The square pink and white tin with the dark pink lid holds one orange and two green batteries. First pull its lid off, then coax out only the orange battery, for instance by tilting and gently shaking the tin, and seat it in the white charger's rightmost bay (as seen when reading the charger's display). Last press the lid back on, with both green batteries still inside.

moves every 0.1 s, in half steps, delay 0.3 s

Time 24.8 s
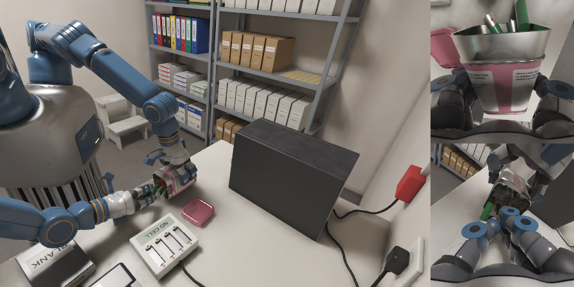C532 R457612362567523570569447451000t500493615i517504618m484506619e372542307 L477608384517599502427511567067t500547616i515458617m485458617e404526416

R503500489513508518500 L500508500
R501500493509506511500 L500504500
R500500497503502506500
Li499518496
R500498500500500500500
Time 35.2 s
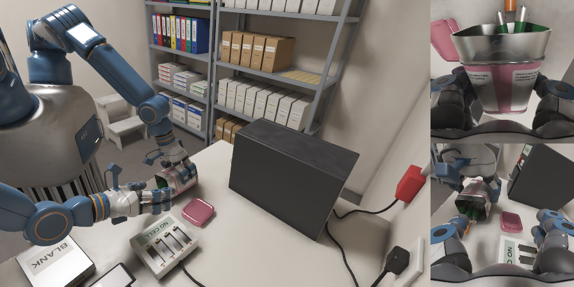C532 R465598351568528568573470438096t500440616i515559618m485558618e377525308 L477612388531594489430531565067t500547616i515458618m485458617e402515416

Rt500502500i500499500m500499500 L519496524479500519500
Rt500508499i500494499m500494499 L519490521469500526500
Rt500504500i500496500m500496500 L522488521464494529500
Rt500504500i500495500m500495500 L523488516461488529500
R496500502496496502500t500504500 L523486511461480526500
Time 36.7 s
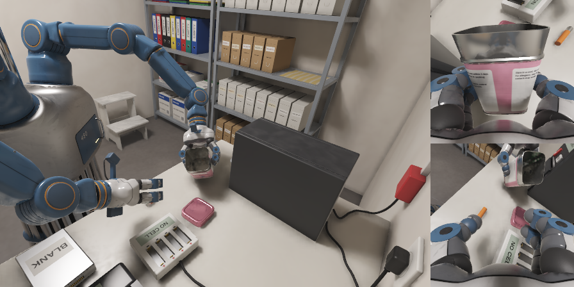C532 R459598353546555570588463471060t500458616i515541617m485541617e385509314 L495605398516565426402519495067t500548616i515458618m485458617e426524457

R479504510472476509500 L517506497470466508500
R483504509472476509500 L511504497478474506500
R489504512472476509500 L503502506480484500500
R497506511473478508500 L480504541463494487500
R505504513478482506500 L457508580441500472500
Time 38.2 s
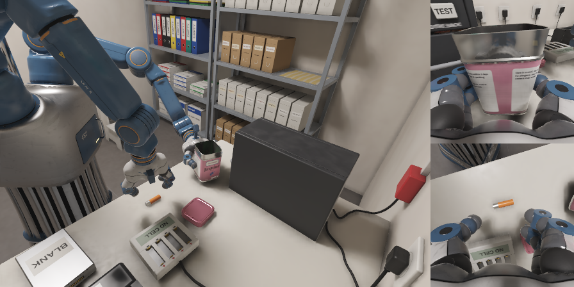C532 R460604365495598519585494553061t500458616i515541617m485541617e415490354 L498611405546512412412500453067t500547616i515458618m484458617e426549481

hold
hold
R500500497500498500500
hold
R497502503499500499500
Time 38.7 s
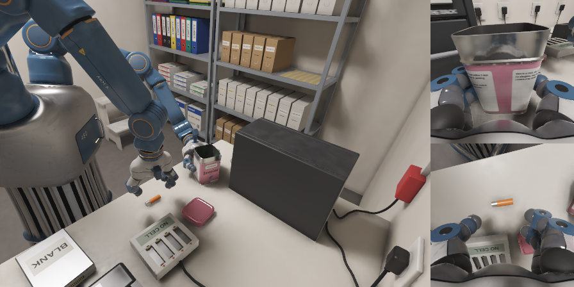C532 R462605365492599511582500557061t500458616i515541617m485541617e418490361 L498614405546512412411500454067t500548616i515458618m485458617e425553480

R496510504497502497500
R496522504493502496500 L499498499500500500500
R496538507488500492500
R495546509486500489500
R494540506488502492500
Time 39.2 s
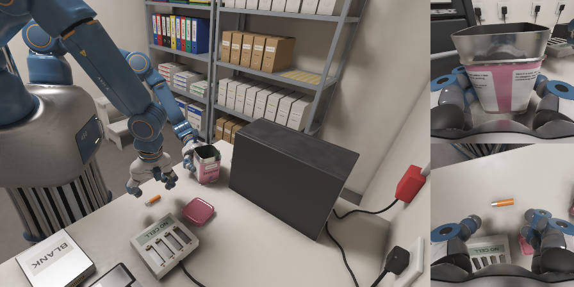C532 R462607365493599510582500557061t500458616i515541617m485541617e419490361 L498614404546512412411500454067t500548616i515458618m485458617e425553480

R496532504493500496500 L499498501
R496526502
R497518500499500499500
R499512499
R500506500
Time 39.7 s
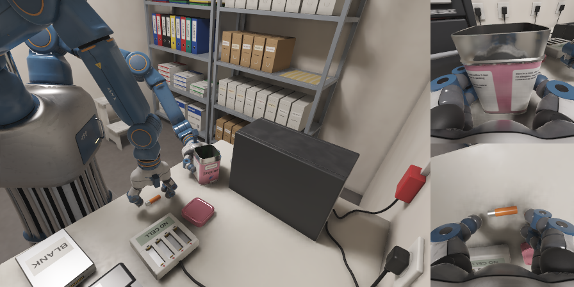C532 R461617367499600500582500557061t500458616i515541617m485541617e423494369 L498614404546512412411500454067t500548616i515458618m485458617e425553480

R500502500
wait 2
Rt500504500i500496500m500496500
Rt500505500i500495500m500495500
Ri500495500m500495500
Rt500505500i500495500m500495500
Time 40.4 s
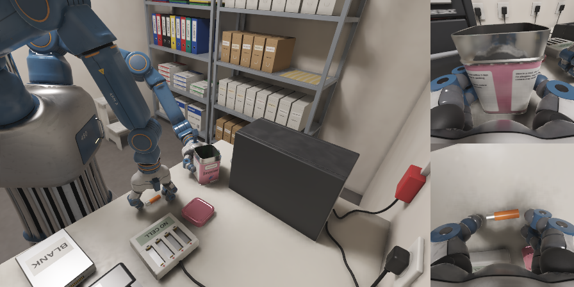C532 R461620367500600500582500557061t500458616i515541617m485541617e425497369 L498614404546512412411500454067t500548616i515458618m485458617e425553480

Rt500505500i500495500m500495500
Rt500505500i500495500m500495500 Li500517496
Rt500505500i500495500m500495500
Rt500505500i500495500m500495500
Rt500499500i500501500m500495500
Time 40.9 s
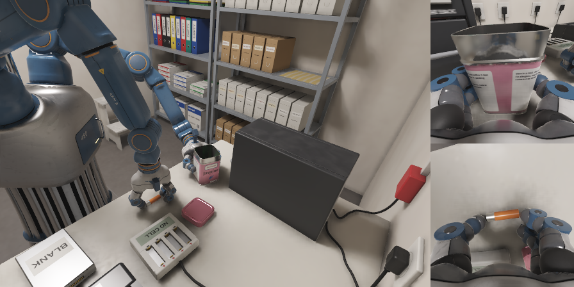C532 R461620367500600500582500557045t500466616i515534617m485534617e425497369 L498614404546512412411500454067t500548616i515458618m485458617e425553480

Ri500501500m500495500
Rt500499500m500495500
Rm500495500
Rm500495500
Rm500495500
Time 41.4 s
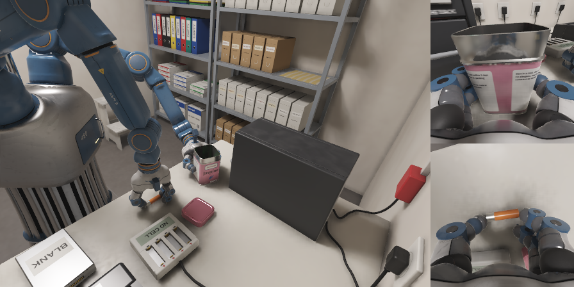C532 R461620367500600500582500557042t500466616i515534618m485528617e425497369 L498614404546512412411500454067t500548616i515458618m485458617e425553480

Rm500495500
Rm500495500
Rm500495500
Rm500494500
Rm500494500
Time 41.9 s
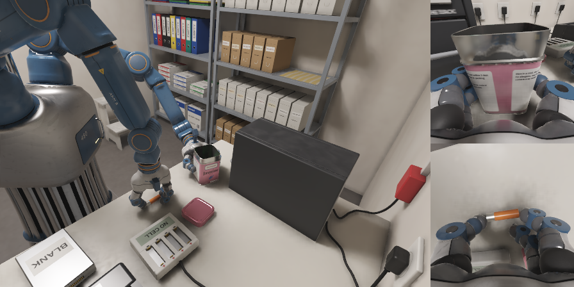C532 R461620367500600500582500557039t500466616i515534618m485521618e425497369 L498614404546512412411500454067t500548616i515458618m485458617e425553480

Rm500493501
Rm500493502
Rm500492501
Rm500493499
Rt500501500i500499500m500495499
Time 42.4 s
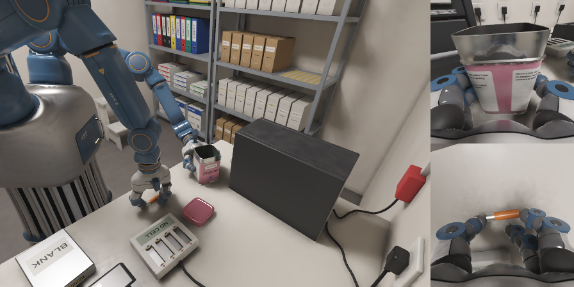C532 R461620367500600500582500557035t500466616i515534618m485514619e425497369 L498614404546512412411500454067t500548616i515458618m485458617e425553480

Rt500504499i500497499m500498498
Rt500506498i500495499m500497498
Rt500507498i500494499m500497498
hold
Ri499493498m500498499
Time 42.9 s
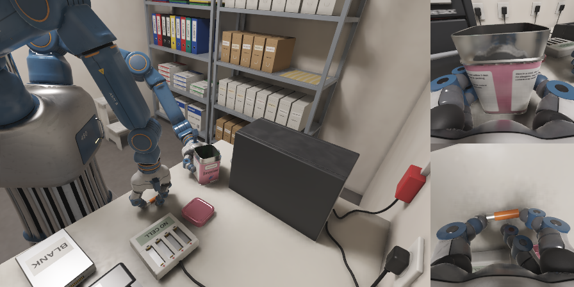C532 R461620367500600500582500557030t500467616i516533617m485507619e425497369 L498614404546512412411500454067t500548616i515458618m485458617e425553480

Rm500498500
hold
hold
R499494501
R499484501t500506499i498491498m500497498
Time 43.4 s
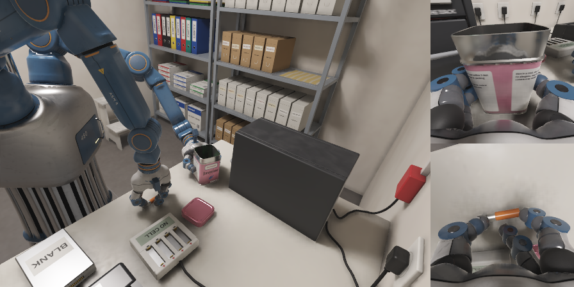C532 R461620367500600500582500557027t500470615i516533618m485505618e425497369 L498614404546512412411500454067t500548616i515458618m485458617e425553480

R499466499i498491498
R500450494499496499500i500495499m500499499
R503446486498486496500t500502500i500497500m500499500
R507452476497476492500t500499502i500500502m500505503
R505472477497478492500t500501501i500498501m500504502
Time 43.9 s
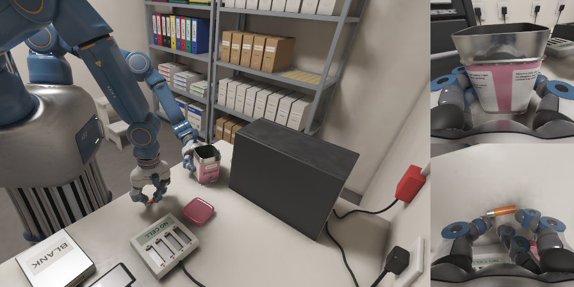C532 R461613367501600500581500558016t500475614i515526616m485502616e422491369 L498614404546512412411500454067t500548616i515458617m485458617e425553480

R503490489t500502502i500497501
R500498497500498500500t500504501i500495500
Rt500504500i500495500
Rt500506500i500495500
Rt500506500i500495500
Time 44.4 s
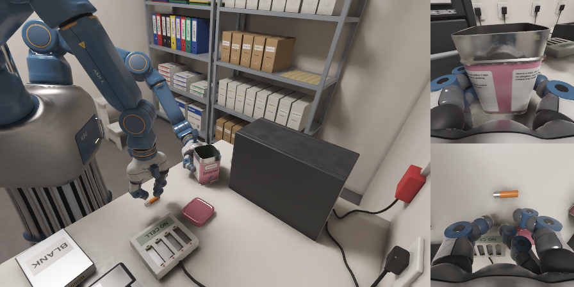C532 R462606363505600498573497568015t500477616i515523617m485505618e418486366 L498614404546512412411500454067t500548616i515458617m485458617e425553480

Rt500505500i500495500
Rt500506500i500494500
Rt500506500i500494501m500504502
Rt500506500i500493502
Rt500495499i500498501m500508500
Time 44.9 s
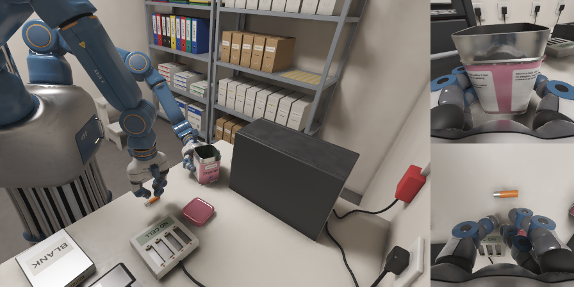C532 R462606363505600498573497568004t500484616i515516618m485506618e418486366 L498614404546512412411500454067t500548616i515458617m485458617e425553480

R499502501t500487500i500511500m500515498
R497504503500502500500t500483500i500516497m500520498
R497508506501504501500t500484500i500520498m500520499
R497512506500504503500t500482500i500519499m500523500
R497512506500504503500t500484500i500517500m500518500
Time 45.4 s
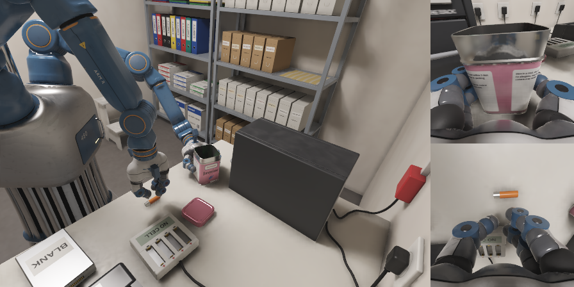C532 R462607363505600498573497568017t500478616i515519619m485517618e418487366 L498614404546512412411500454067t500548616i515458617m485458617e425553480

R499512507501506501500
R497512506501506501500
R497512506500504503500
R497512509500504503500
R497512509501506501500
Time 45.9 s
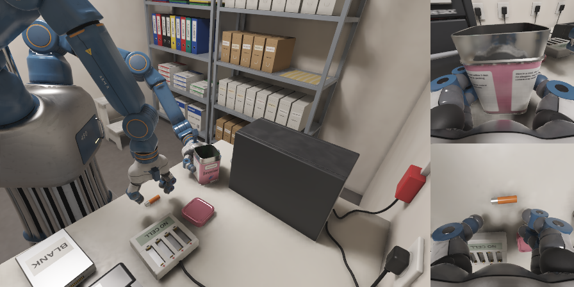C532 R461610365503600499576498565057t500459616i515539618m485539618e420489367 L498614404546512412411500454067t500548616i515458617m485458617e425553480

R496512507501506501500
R496510504501504501500 Lm501517496
R497508503501502501500
R499504501
hold
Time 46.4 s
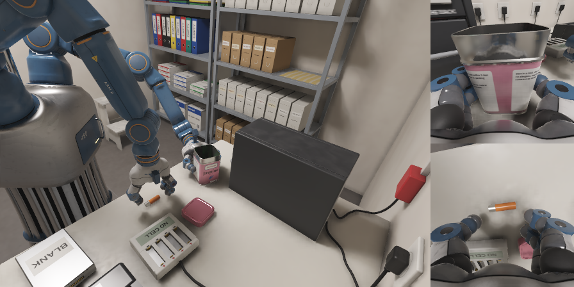C532 R461614367501600500579500561061t500458616i515541618m485541618e422492368 L498614404546512412411500454067t500548616i515458617m485458617e425553480

R499500501
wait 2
R500502500
R500506500
R499512501500502500500
R497518500
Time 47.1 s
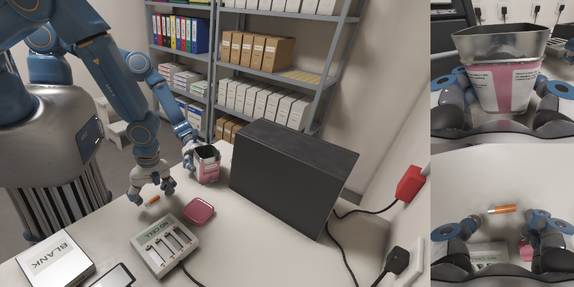C532 R461615367500600500579500561061t500458616i515541618m485541618e423493368 L498614404546512412411500454067t500548616i515458617m485458617e425553480

R499520499
R499518499
R497514500
R499508501
R500504500
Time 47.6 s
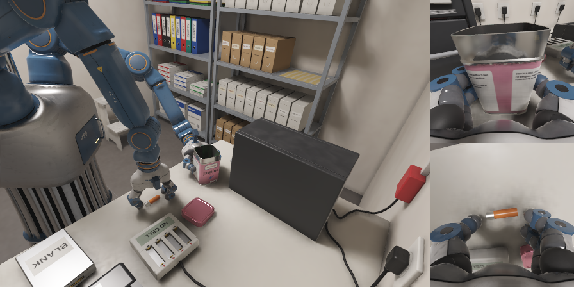C532 R461619367500600500580500560061t500458616i515541618m485541618e424496368 L498614404546512412411500454067t500548616i515458617m485458617e425553480

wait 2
Rt500505500i500494500m500495500
hold
Rm500495500
Rt500506500i500494500m500495500
Ri500494500m500495500
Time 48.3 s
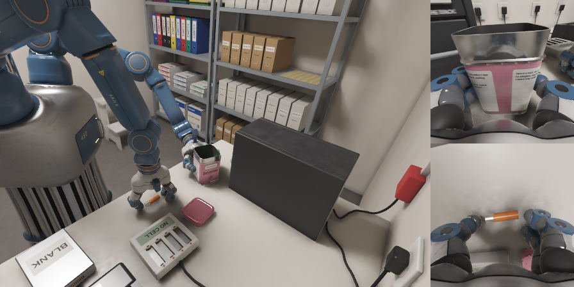C532 R460621367500600500580500560058t500458616i515539618m485539618e425497368 L498614404546512412411500454067t500548616i515458617m485458617e425553480

Rt500506500i500494500m500495500
Rt500506500i500494500m500495500
Rt500506500i500494500m500494500
Rt500502499i500499499m500494500
Rm500494500
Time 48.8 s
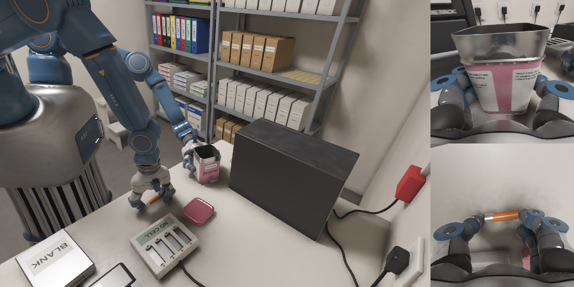C532 R460621367500600500580500560047t500462617i515532618m485533618e425497369 L498614404546512412411500454067t500548616i515458617m485458617e425553480

Rm500494500
Rm500494500
Rt500501500m500494500
Rm500494500
Rm500494500
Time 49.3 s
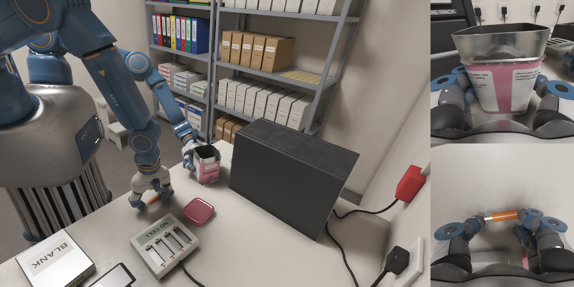C532 R460621367500600500580500560042t500463616i515531618m485525618e425498369 L498614404546512412411500454067t500548616i515458617m485458617e425553480

Rm500494500
Rt500501500m500494499
Rm500492502
Rm500493502
Rm500493501
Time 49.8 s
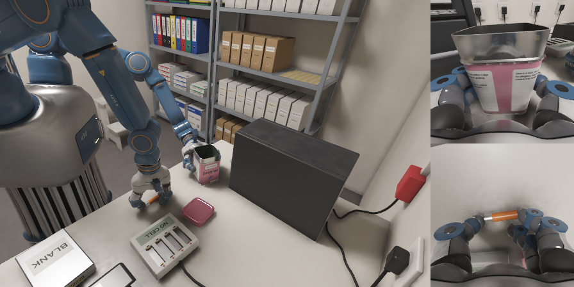C532 R461621367500600500580500560039t500463616i515531617m485518618e425497369 L498614404546512412411500454067t500548616i515458617m485458617e425553480

Rm500495499
Rt500503499i500498499m500500499
Rt500505499i500496499m500499499
Rt500507498i500494498m500498498
hold
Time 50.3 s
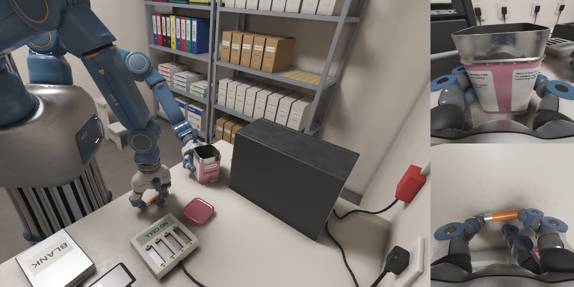C532 R461620367501600500580499560034t500463616i515531617m485508620e425497369 L498614404546512412411500454067t500548616i515458617m485458617e425553480

Ri499493498
Rt500505499m500500501
hold
Rm500501501
R497498500
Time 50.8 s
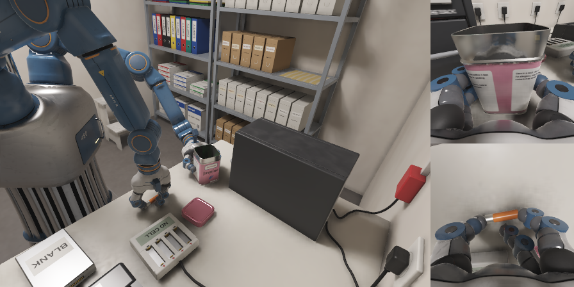C532 R461621367500600500580500560030t500466615i516531617m485506617e425497368 L498614404546512412411500454067t500548616i515458617m485458617e425553480

R497494500
R499480499m500499500
R499460499
R500448494499494499500
R504446484497484494500
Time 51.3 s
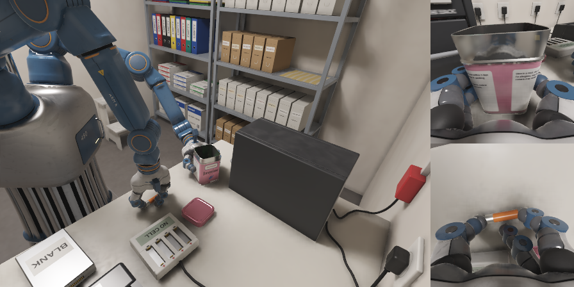C532 R460620367500600500580500560030t500466615i516531617m485506618e425497368 L498614404546512412411500454067t500548616i515458617m485458617e425553480

R508454474497474492500
R510468463495464487500t500507499i498491498m500497499
R512480456494458486500
R512484453493456485500
R514484453494456483500
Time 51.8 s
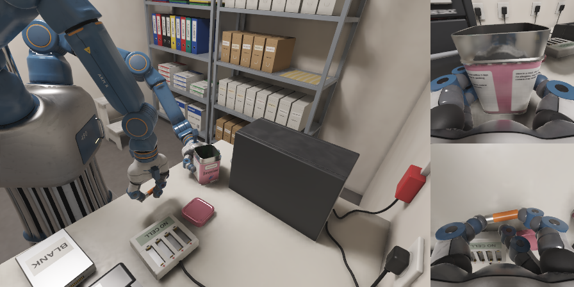C532 R461608364504600499573498569029t500466615i516531617m485504618e419488366 L498614404546512412411500454067t500548616i515458617m485458617e425553480

R513484454494454483500
R513486452494454486500i498489497
R513488452495456487500
R514492453498454490500
R514494453500452494500
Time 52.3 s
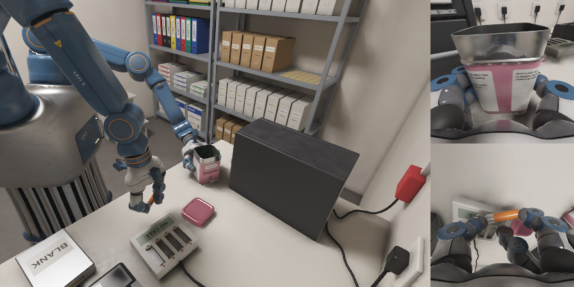C532 R465603351520598498537494593026t500467616i516532618m485501616e412485355 L498614404546512412411500454067t500548616i515458617m485458617e425553480

R514496450499452499500
R514498450500452500500
R514500450500452500500
R514500447500452500500
R513502452500454500500
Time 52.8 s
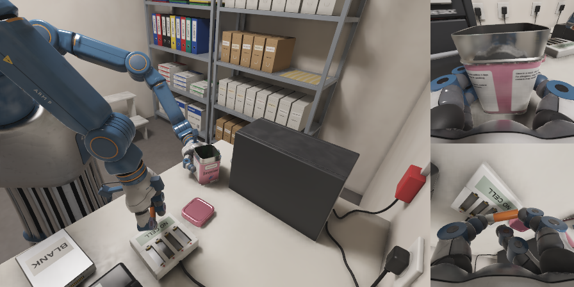C532 R470601337525597507489495599026t500467616i516531618m485501616e402494333 L498614404546512412411500454067t500548616i515458617m485458617e425553480

R512506459500460500500
R511514469500468500500
R507524481500480500500
R503526491500492500500
R500520497i497490497
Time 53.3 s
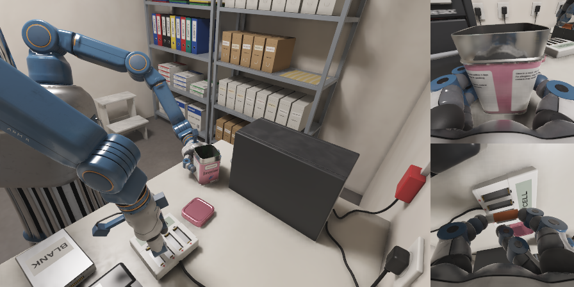C532 R474602324519597517450495586026t500467616i516531618m485501616e400508324 L498614404546512412411500454067t500548616i515458617m485458617e425553480

R499512499
hold
hold
hold
R496502502
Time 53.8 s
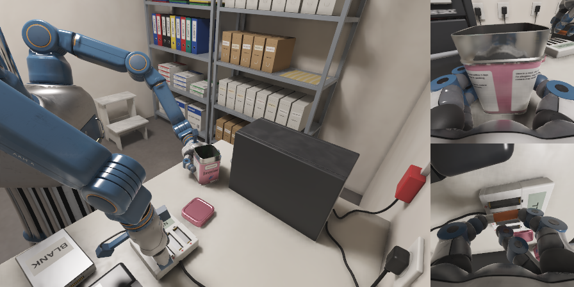C532 R475608322518597518444495583026t500467616i515531618m485501616e401513323 L498614404546512412411500454067t500548616i515458617m485458617e425553480

R493506502
R492510500500502500500
R490514499
R492514500500502500500
R496510502
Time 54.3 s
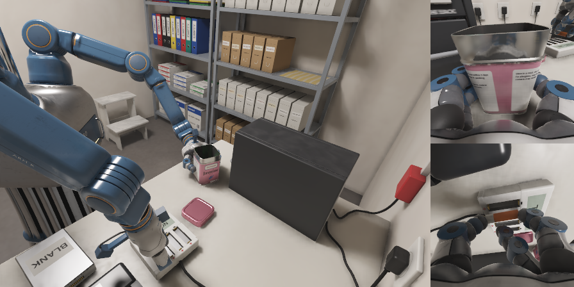C532 R474609322518597518445495583026t500467616i515531618m485501616e401513323 L498614404546512412411500454067t500548616i515458617m485458617e425553480

R499506501
R500504500
hold
hold
hold
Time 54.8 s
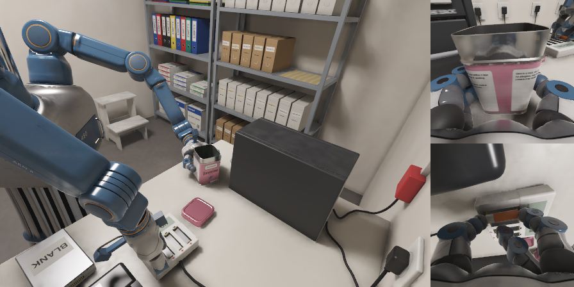C532 R473612322518597518446495584026t500467616i515531618m485501616e401514322 L498614404546512412411500454067t500548616i515458617m485458617e425553480

Rt500503499i499495498m500501500
Rt500501500i500499500
Rt500499500i500501500
Rt500498500i500501500m500503502
Rt500497500i500502500m500505503
Rt500497500i500503500m500506503
Rt500492499i500508499m500510503
Rt500488499i500511499m500523501
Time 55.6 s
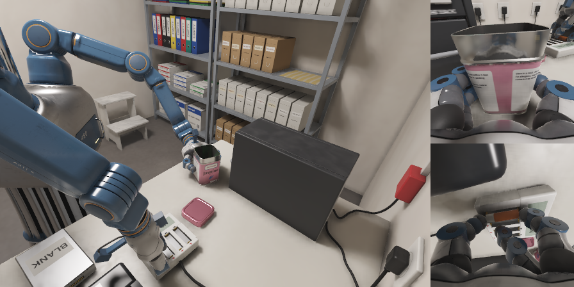C532 R473612322518597518446495584029t500465616i515533618m485499615e401514322 L498614404546512412411500454067t500548616i515458617m485458617e425553480

Rt500491500i500508499m500529501
Rt500496500i500503499m500531500
Rt500501500i500499500m500523500
Rt500503500i500497500m500515499
Rt500504500
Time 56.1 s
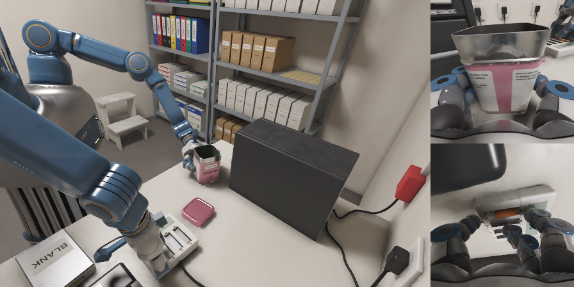C532 R473612322518597518446495584054t500454616i515543618m485520618e401514322 L498614404546512412411500454067t500548616i515458617m485458617e425553480

hold
hold
R499496501
R499490501t500501500
R497480500
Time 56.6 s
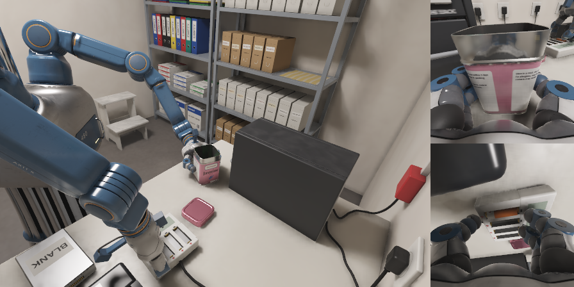C532 R473612322518597518446495584059t500458616i515540617m485538617e401514322 L498614404546512412411500454067t500548616i515458617m485458617e425553480

R497470500
R492460503498500496500
R489456506497500494500
R489462506497500494500
R492472503498500496500
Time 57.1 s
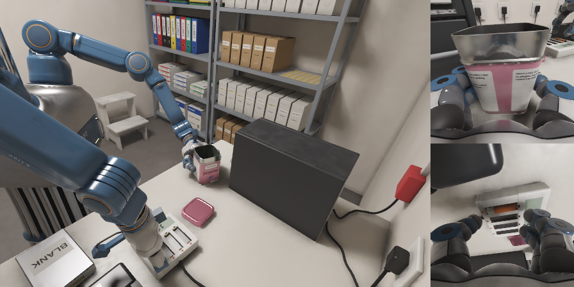C532 R473607322519597518446495584058t500459616i515540617m485539617e399509323 L498614404546512412411500454067t500548616i515458617m485458617e425553480

R496486502
R497496500499500499500
hold
R500498500500500500500
hold
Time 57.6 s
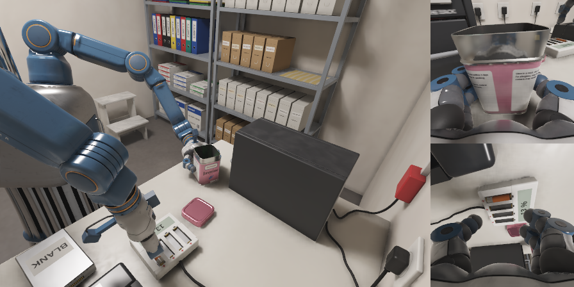C532 R471600323523596516446499584058t500459616i515540617m485539617e396503323 L498614404546512412411500454067t500548616i515458617m485458617e425553480

hold
L499490499
R497500500 L498480496504500501500
L501474487513500501500
L501476476521500501500
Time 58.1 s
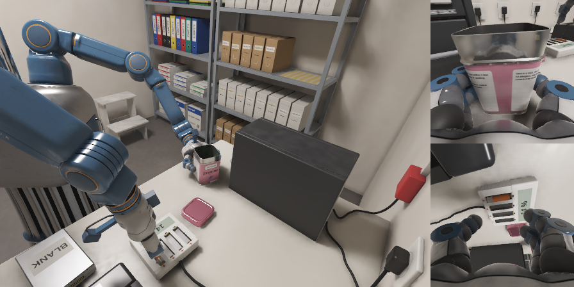C532 R471600323523596516446499584058t500459616i515540617m485539617e396502323 L498614404546512412411500454067t500548616i515458617m485458617e425553480

L501478470528500502500
L499480469530500504500
L499484475524500504500
L498490493
L493498560466500495500
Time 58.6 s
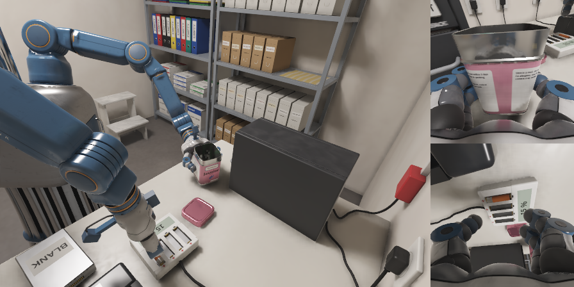C532 R470600323523596516446499584058t500459616i515540617m485539617e396502323 L498609400546526415411506454067t500548616i515458617m485458617e427542479

L487506615428500492500
L493504548460500495500
L504496432516500501500
L504492424518500501500
L497500492493500499500
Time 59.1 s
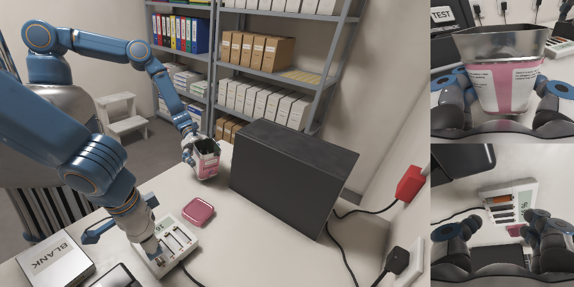C532 R470600323523596516446499584058t500459616i515540617m485539617e396502323 L497608409546513412412500453067t500548616i515458617m485458617e426546486

L498514534486500497500
L501524531493500499500
L502528510
L498522496
L497512497
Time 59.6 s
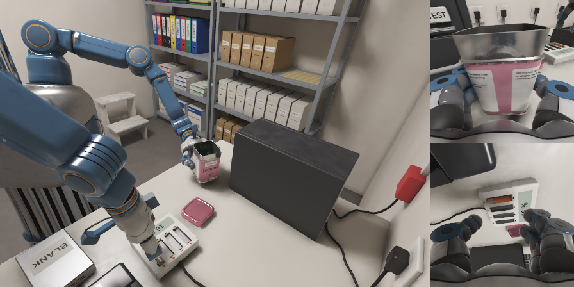C532 R470600324523596516446499584058t500459616i515540617m485539617e396502323 L497610404546512412412501453067t500548616i515458617m485458617e425550482

hold
hold
hold
hold
hold
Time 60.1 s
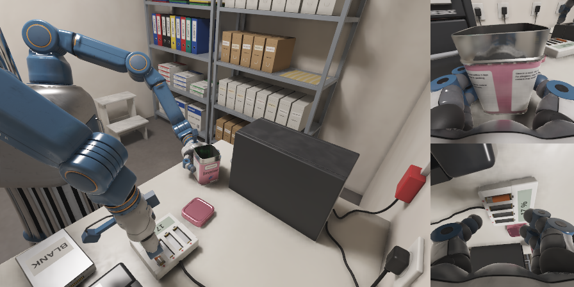C532 R470600323523596516446499584058t500459616i515540617m485539617e396502323 L497614405546512412411500453067t500548616i515458617m485458617e425554481

R502498504501508501500t500495500i500505500m500506500
R503498508504516501500t500489500i500510500m500511500
R507498513506530500500t500485500i500515500m500516500
R509498520507542501500t500482500i500518500m500517500
R512498525510546504500t500485500i500515500m500515500
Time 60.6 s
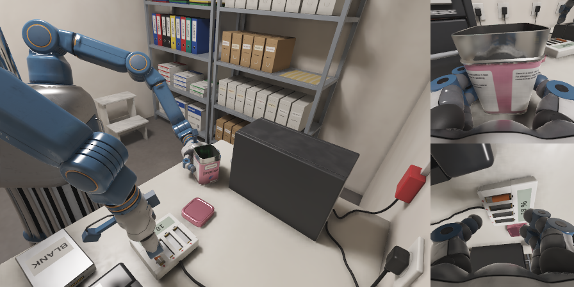C532 R471600324523596516448498585060t500458616i515541617m485540617e396502323 L497614404546512412412500453067t500548616i515458617m485458617e425554481

R512500525510548504500
R513498524510550501500i500505499
R512498525511552503500
R512498525510550504500
R512498525510550504500
